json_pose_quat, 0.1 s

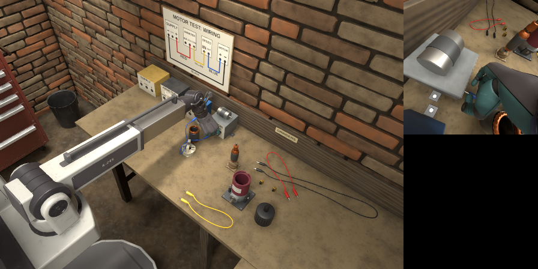R 802 5 886, 25 30 -92, -1 -95 -31, 8, tips 17 29 104, 18 67 105, 6 37 86, -8 31 78, -18 32 70. Base. Camera 23 -653 1957, 50 46 -74, 69 -73 1
{"arm": {"position": [0.802, 0.005, 0.886], "rotation": [0.157, -0.979, 0.027, -0.125], "gripper": 0.008, "thumb": [0.017, 0.029, 0.104], "index": [0.018, 0.067, 0.105], "middle": [0.006, 0.037, 0.086], "ring": [-0.008, 0.031, 0.078], "little": [-0.018, 0.032, 0.070]}, "base": [0.000, 0.000, 0.000]}

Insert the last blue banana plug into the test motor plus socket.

{"arm": {"position": [0.800, 0.004, 0.885], "rotation": [0.150, -0.982, 0.023, -0.115], "middle": [0.006, 0.037, 0.087]}}
